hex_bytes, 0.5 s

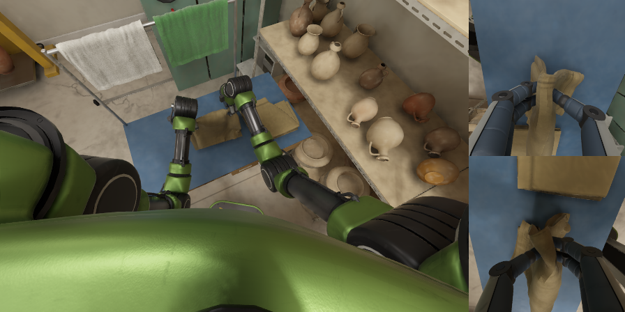R -24 735 521, 0 100 0, 60 0 -80, 4, tips 0 -10 142, 12 11 145, -12 11 144. L -201 734 435, 0 100 0, -44 0 90, 4, tips 0 11 142, 12 -10 144, -12 -11 145. Base. Camera 1720, 0 94 35, 100 0 0

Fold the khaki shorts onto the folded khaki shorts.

8397BC60B91984F7FEFFE8008008008008008008008008007CB85361A6F27F3801FFF800800800800800800800800800800800800
